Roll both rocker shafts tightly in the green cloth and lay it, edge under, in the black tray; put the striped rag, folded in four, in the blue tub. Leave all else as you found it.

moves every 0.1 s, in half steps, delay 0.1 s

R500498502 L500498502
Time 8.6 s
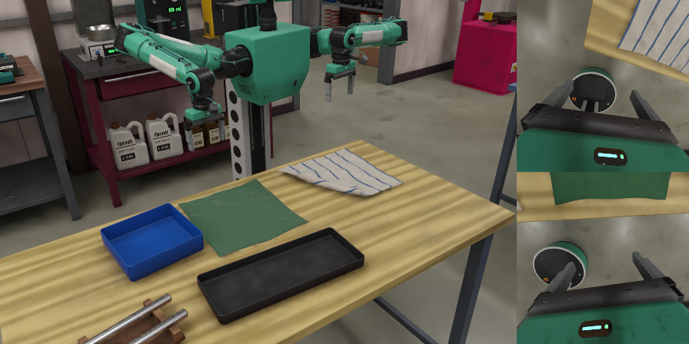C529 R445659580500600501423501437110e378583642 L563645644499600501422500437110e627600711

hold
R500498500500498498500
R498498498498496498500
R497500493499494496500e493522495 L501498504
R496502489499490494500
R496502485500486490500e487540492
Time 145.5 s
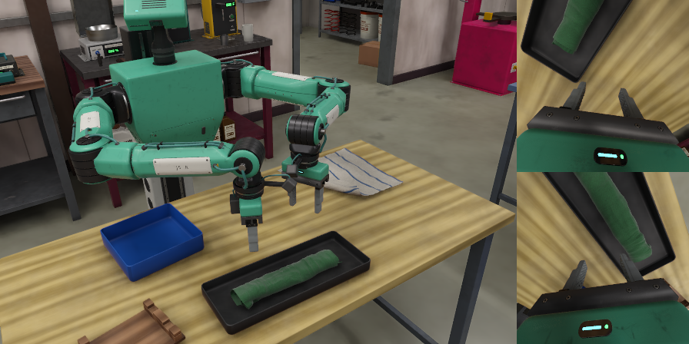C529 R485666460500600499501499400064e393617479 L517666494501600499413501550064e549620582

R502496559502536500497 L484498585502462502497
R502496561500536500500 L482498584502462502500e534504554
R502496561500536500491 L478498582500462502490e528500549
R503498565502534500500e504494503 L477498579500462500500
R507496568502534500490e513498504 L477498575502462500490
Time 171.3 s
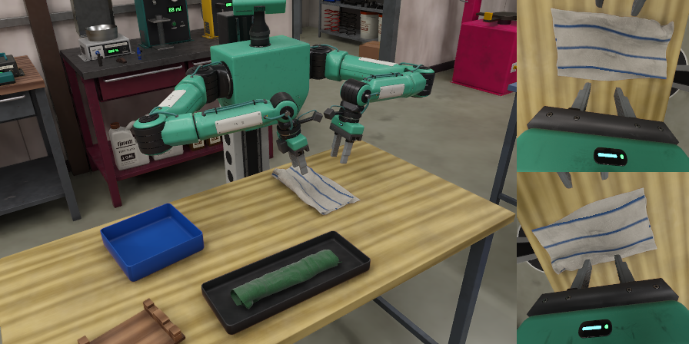C529 R520668548522597510541500409045e416625531 L550668562478597490459500591045e629627631

hold
hold
R497518504500494500500 L487516504500494500500
R495540505500486500500 L473536506500488500500
R493560505500482500500 L461556506500482500500
R493570507500480500500e497530504 L454566507500480500500
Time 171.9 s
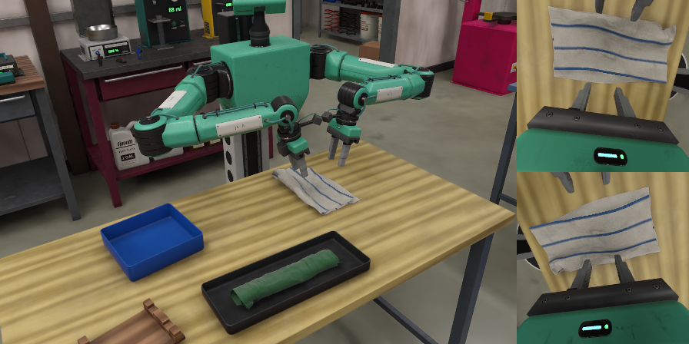C529 R520674549522597511547500412045e415630532 L546674563479597489454500589045e627631629

R495560507500484500500 L463560506500484500500
R497542504500490500500 L477546506500488500500
R500532502 L489536504
R500526502 L495530503
R499514504 L500516502
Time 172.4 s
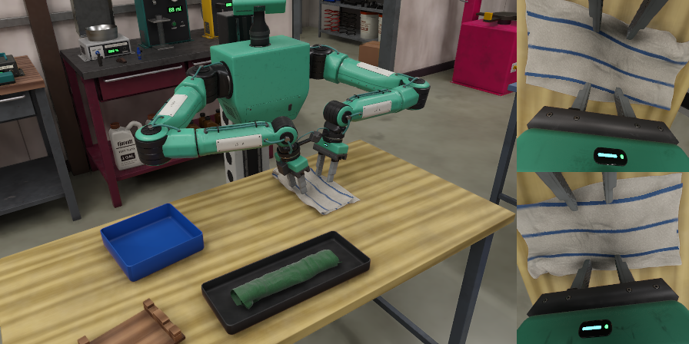C529 R518688550520597514556500417045e414635533 L539688564480597487444500583045e624638626

hold
R500504502
hold
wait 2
R500504502500498500490 L500504500498500500488
R502504502500498500490
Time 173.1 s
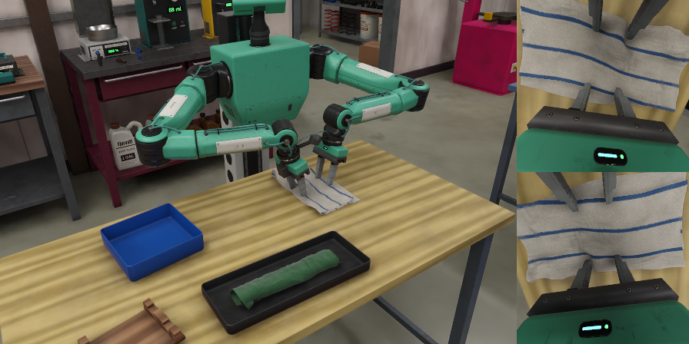C529 R518688550520597514556500417037e414635533 L539689564480597487444500583037e624638626

R502504500500500500490 L502504498500500500485
R502504498500500502490 L505504497
R502504498500500502490 L505504497498500500490
R502506498500500500490 L504504499
R502504498500502500492 L504506499500500498494
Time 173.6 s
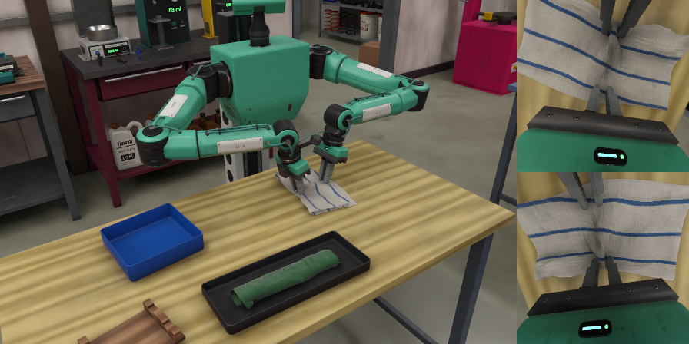C529 R519688549520597514556500417016e415635533 L539689563479597487444500583012e625638627

R502504498500502500492 L505506497500500498494
R502506498500500500495 L505504497500500500495
hold
hold
R500504500 L502506500
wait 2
L502488502498500500512
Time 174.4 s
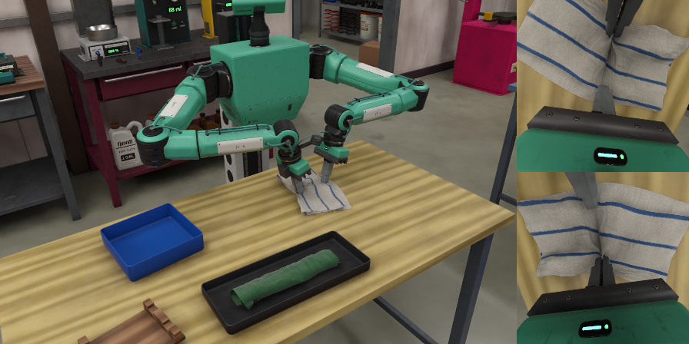C529 R519688549520597514556500417003e415635532 L539689562479597487444499583000e624638627

L504480503500500498536
L503482505503500492500
L505488509506500489523
L505498509506500491500
L503508507505500493500
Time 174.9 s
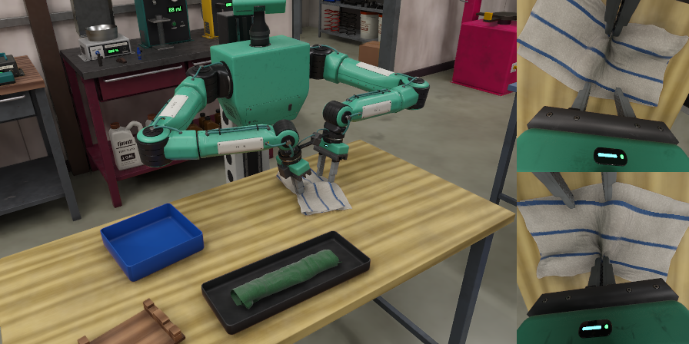C529 R519688548520597514556500417003e415635532 L540685563485598490444500583046e623635625

L501518504
L500520502
L502512502
L500502502
hold
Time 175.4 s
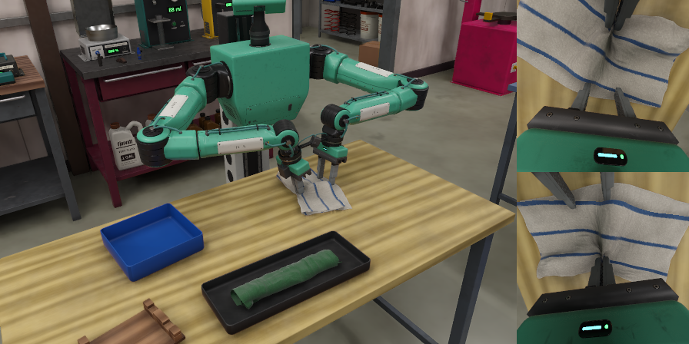C529 R519688548520597514556500417003e415635532 L540689564487599491444500583046e623636624

hold
hold
L500504502
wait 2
L500504502500500500493
hold
L502506500
hold
L502504500498500500494
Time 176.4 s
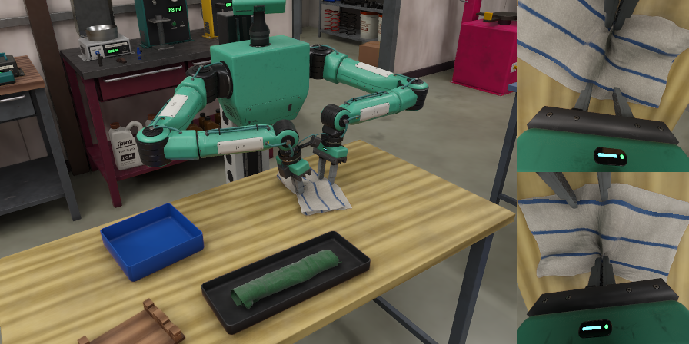C529 R519688549520597514556500417003e415635532 L540689564487599492444499583039e623636624

hold
L502504500500500500497
hold
L500504500500500500496
hold
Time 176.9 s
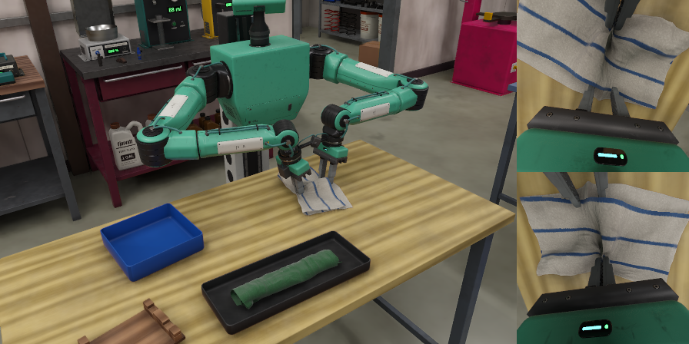C529 R519688549520597514556500417003e415635532 L541689564487599492444499583027e623636624

L502506500
L502504500
hold
hold
hold
hold
hold
hold
L500506500
hold
L502504500
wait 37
L500506500498500500493
hold
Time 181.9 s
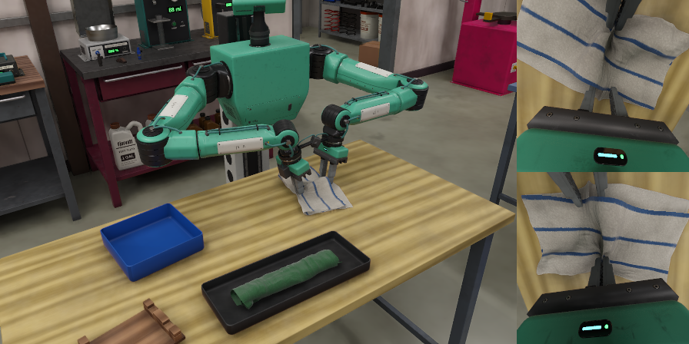C529 R519688549520597514556500417003e415635532 L541689564487599491444500583023e623636624

L502504500
hold
L502504500500500500493
hold
L502504500500500500495
